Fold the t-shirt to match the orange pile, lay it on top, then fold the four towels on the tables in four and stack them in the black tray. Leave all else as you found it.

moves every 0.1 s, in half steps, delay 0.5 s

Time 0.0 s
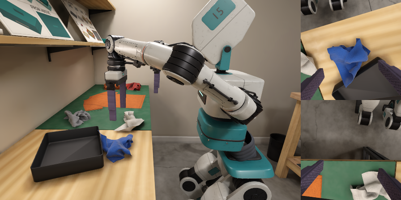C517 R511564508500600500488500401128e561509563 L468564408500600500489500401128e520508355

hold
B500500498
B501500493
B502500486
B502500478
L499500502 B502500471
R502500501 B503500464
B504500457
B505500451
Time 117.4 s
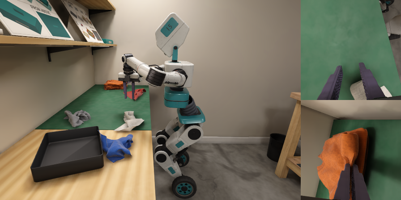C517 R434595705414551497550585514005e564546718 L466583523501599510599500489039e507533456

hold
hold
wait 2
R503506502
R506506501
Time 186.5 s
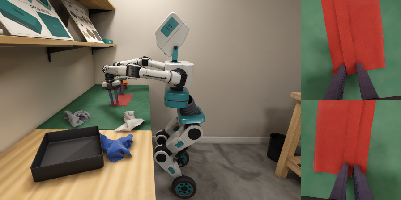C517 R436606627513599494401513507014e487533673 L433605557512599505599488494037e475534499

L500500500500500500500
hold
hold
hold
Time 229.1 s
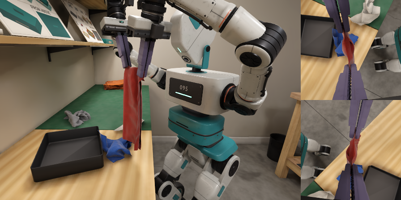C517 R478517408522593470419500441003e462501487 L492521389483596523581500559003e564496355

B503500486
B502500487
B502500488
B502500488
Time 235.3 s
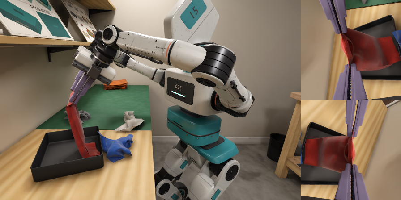C517 R421543411464576447423443471003e455519517 L430547390439579506577557529003e536509351

R464538487 L467538486
R470536488 L469536490
R472532489 L472532489
R474532490 L475532491
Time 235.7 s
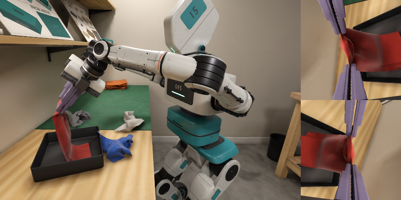C517 R411551407459572444427438472003e453524515 L420555386434575505573563528003e532514352

R477530492 L477528492502500501500
R481530494 L480528491
R483526493 L483526493
R483524493 L484524496500500500500
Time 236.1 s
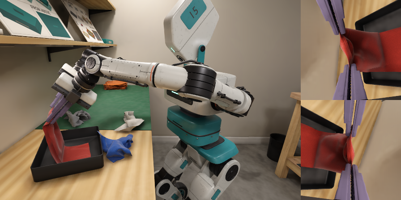C517 R403558405457571444429435473003e452528512 L413562383432573503571565527003e528520353

R487522495 L487522495
R489520496501502498500 L490520497
R494512499 L495510497
R498502499500500500500
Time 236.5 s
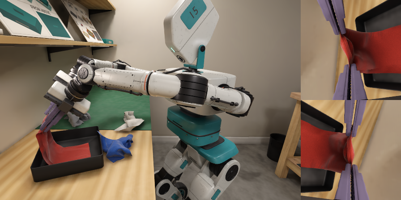C517 R398565403457571444429435473003e451532510 L407569381432573504571565527003e524524355

L500500500
L500500500501500498500
hold
hold
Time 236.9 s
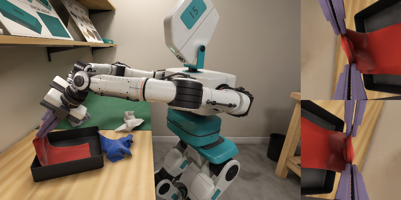C517 R394571401457571444429435473003e450534508 L404574380432573504571565527003e522528356

hold
R503504502499500497500 L502504501499500497500
R508508502500500496500e501494503 L506508501500500496500
R511512504501500494500 L511512501501500494500
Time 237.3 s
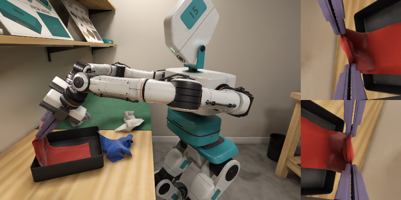C517 R394571401457571444429436473003e450535508 L404575380432573504571565527003e522528356

R514514503504500493500 L513516501503500495500
R519520504504500493500 L514518503504500493500
R523522504502500492500 L517520503502500492500
R527526506504500489500 L522524506503500490500
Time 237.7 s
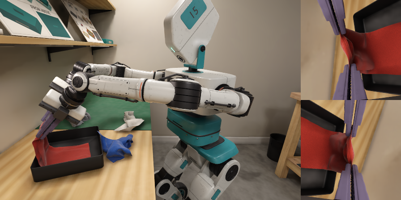C517 R395572401458572444428436473003e450535508 L404576380433574504572563527003e522528357

R530528508505502487500 L527528506504502489500
R539532508505504487500 L532530504504504484500
R545536509506504485500 L536532506504504484500
R547538510505504482500 L537534507506504485500
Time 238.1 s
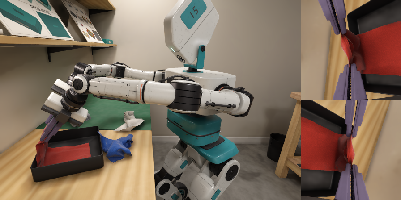C517 R398575402461574446425440472003e450534508 L406579380436577506575560529003e522529356

R545538509505504482500 L538536505507504483500
R543540508506504485500 L538534505504504484500
R542538507505504487500 L537534507503504486500
R538538505503504486500 L532534504505504487500
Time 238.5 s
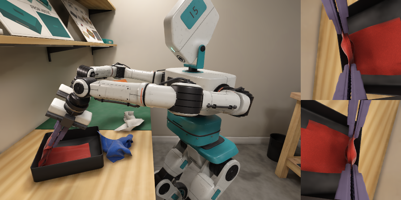C517 R406582404468580449419449471003e450535509 L413585381445583509581551529003e523530355

R531538506503504486500 L528532504505504487500
R525536505504502489500 L520530502504504489500
R517532503502500492500 L513528501503502490500
R512528500501500494500 L509524500501502494500
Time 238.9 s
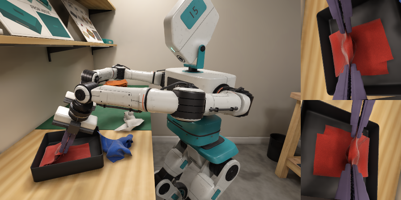C517 R416590405476585453413460472003e450537510 L421593383455588514587540528003e524533352

R507524499503500495500 L504522500500500496500
R504520500502500497500 L504520500500500496500
R502518501 L502516501
R502510501 L502510501
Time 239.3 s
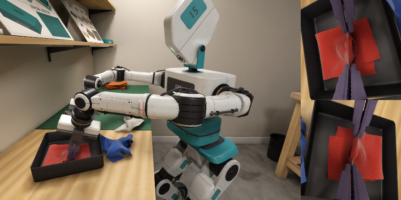C517 R422598406483588456409469473003e450540510 L427600383463591518591531527003e524536351

R500504500501500498500
hold
hold
hold
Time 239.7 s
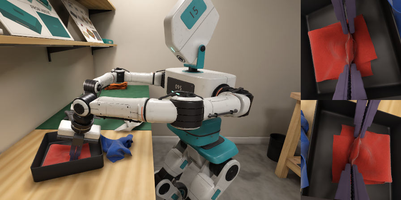C517 R424603406486589457408472473003e450543509 L428604384466592519592528527003e523538352

R502500501500500500510 L503500499500500500505e500492500
R503500502500500500507 L504498500500500500509
R503498502 L506498501
R504498500500500500512 L506500501500500500514
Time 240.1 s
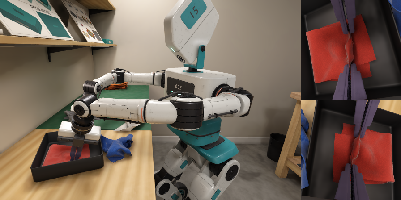C517 R424604406486589457408473473003e450543509 L428605384467592519592528527003e523539352

R504500500 L505498503
R503500502500500500510 L507498504501500498507
R505500503 L508498502
R506500501500500500505 L506498501500500500506
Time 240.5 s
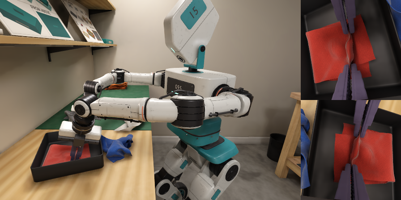C517 R424604407486589457408473473003e450543509 L428605384466592519592528526005e524537351

R504500500 L506498501
R504500500500500500505 L506500501500500500506
R506500501 L506498501
L505498503
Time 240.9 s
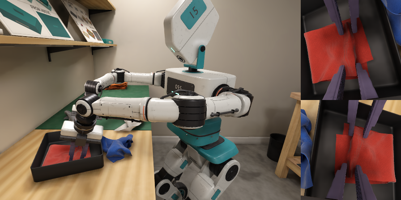C517 R425604407486589457408473473020e450543509 L430605384467593519592527527026e524537351

R502500501 L503500502
hold
hold
hold
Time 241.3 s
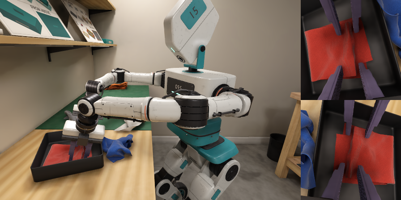C517 R426604407486589457408472473030e450543510 L432604384467592519592528527038e525536349

R500502500502500497500 L498500499502500497500
R499502502503500490500 L498502499503500490500
R497502501503500486500 L496504500503500486500
R497504501503500486500 L496504500503500486500
R500502500504500484500 L497502498504500484500
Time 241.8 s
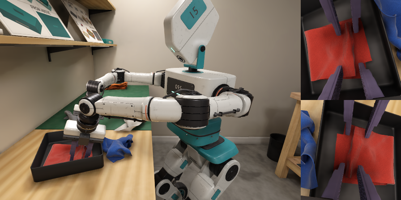C517 R427604407486589457408472473030e450543510 L432604385467592519592528527038e526536349

R500502500505500482500 L497502498505500482500
R497504501505502482500 L497504498505500482500
R497504501506502485500 L497504498504500484500
R497502501504500489500 L497504498502500488500
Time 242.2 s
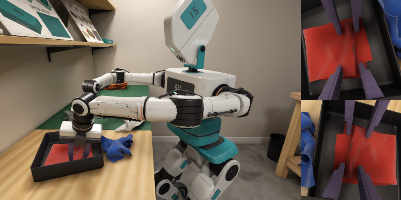C517 R426604408493591459406480472030e450543509 L431605384474594521594520527038e523537352

R500502500503500490500 L497502501503498490500
R500500500501500494500
R500500500
hold
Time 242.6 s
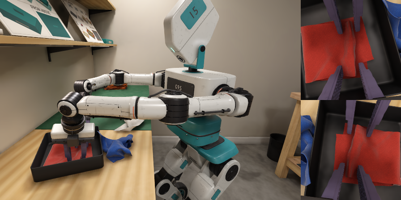C517 R426605408503592462404492472030e450545504 L431605384485596524596508528038e516540362

hold
hold
hold
R498500499500500500495 L497500498500500500490
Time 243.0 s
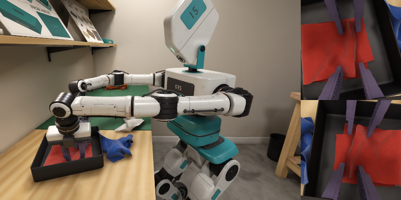C517 R426605408510593464404500472030e450545500 L430605384492596527596500528038e511542373

R496500500500500500490 L495500497500500500490
R494500499500500500490 L494502499501500498488e482510561
R495500497500500500490 L496500500500500500487e479512578
R497500498500500500496 Le488508550
R497500498 L502500501
hold
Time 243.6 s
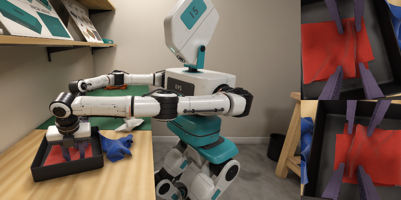C517 R426605408510593464404500472030e450545500 L430605384492596526596501528038e511542374

hold
R499500502
hold
R500500500500500500492 L500500500500500500491
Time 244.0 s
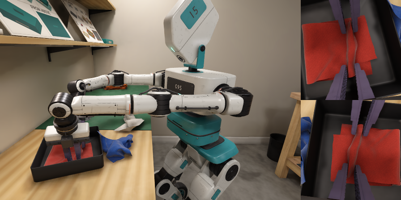C517 R425605407510593464404500472016e450545499 L429605384492596527596500528019e507544386

R500496500500500500492 L500496500500500500491e512488450
R502490501500500500492 L504490500500500500491e522480411
R504484500500500500495 L512484500500500500494
R503482502 L510482503500500500494
R503482502 L509482505502500501495
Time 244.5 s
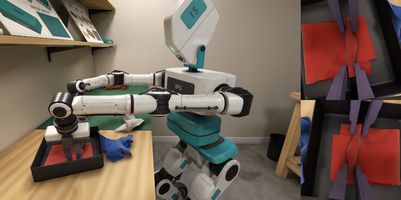C517 R424605407510593464404500472016e450545499 L429605384492596527596500528019e507544387

R504484500 L508482502502500501495
R504484500 L509484500500500500495
R502488501 L508488502
R502494501500500500490
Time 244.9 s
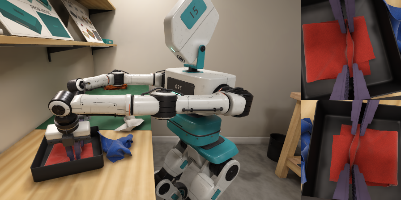C517 R425603407510593464404500472007e450544500 L431604384492596526596500528010e511541374

L502498501
hold
hold
hold
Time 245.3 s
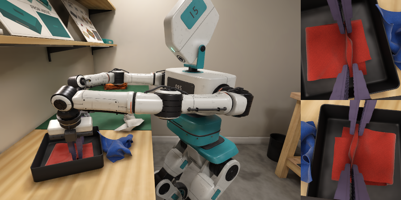C517 R425600408510593464404500472005e450543500 L432600384492596527596501528010e513538368

hold
R504500500502500497500 L504500500502500497500
R510500503503500495500 L508500502501500494500
R513500505502500492500 L510500506502502492500
R512500507502500492500 L513500505503502490500
R513500505503500490500 L513502505503500490500
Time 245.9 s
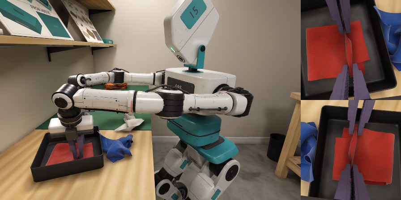C517 R426599408510593464404500472004e450542500 L433599385492596526596500528010e514538368

R516500504504498489500 L511502504501500489500
R515500506504498489500 L508502502500500491500e480512564
R510502506503500486500 L507502504501500494500e484512557
R508502502502500488500 L505500503e491508536
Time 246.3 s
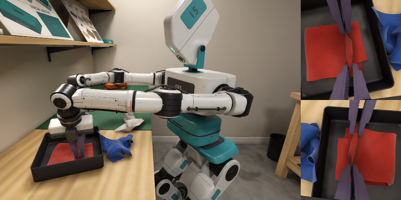C517 R427599408513593465404503472004e450542500 L434599385495596527596497528010e512538370

R506502501503500490500 L502498501e497504514
R502506501503500495500 L502504501e502500492
R500510500 L500510500e505498475
R500512500 L498512499e503502486
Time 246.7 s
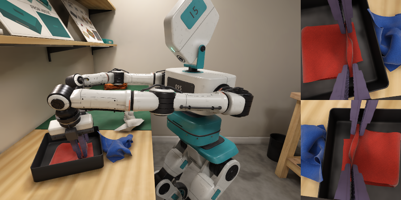C517 R431599410521592468405512472004e450543498 L437599386502596530595489528010e509540380

R497512501 L497510498
R497512501499500502500 L495512497498500503500e507502467
R497510498499500506500e500496509 L495510497499500506500e522498428
R495506497498500508500e499488511 L495504497500500509500
